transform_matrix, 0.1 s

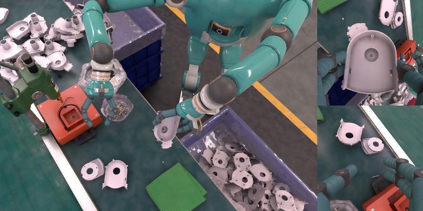R 654 -435 122, 75 1 -66, 26 -93 27, 41, tips 0 -29 145, 12 29 147, -12 29 146. L 658 -194 185, 12 -55 -83, 18 -81 56, 71, tips 0 46 146, 12 -42 147, -12 -42 147. Camera 1014 -185 958, -48 -6 -88, -14 99 2
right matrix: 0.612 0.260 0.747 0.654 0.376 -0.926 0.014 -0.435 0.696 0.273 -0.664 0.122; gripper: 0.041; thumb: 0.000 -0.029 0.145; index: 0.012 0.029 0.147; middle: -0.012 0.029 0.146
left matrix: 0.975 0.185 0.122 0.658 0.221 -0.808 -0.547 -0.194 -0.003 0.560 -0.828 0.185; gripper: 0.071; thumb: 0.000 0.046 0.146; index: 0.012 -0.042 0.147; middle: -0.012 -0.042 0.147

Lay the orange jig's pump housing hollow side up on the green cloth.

right matrix: 0.689 0.140 0.711 0.698 0.262 -0.963 -0.065 -0.450 0.675 0.231 -0.700 0.103; thumb: 0.000 -0.030 0.145
left matrix: 0.966 -0.049 0.252 0.692 0.079 -0.878 -0.473 -0.170 0.244 0.477 -0.844 0.165; gripper: 0.056; thumb: 0.000 0.033 0.145; index: 0.012 -0.030 0.146; middle: -0.012 -0.030 0.146
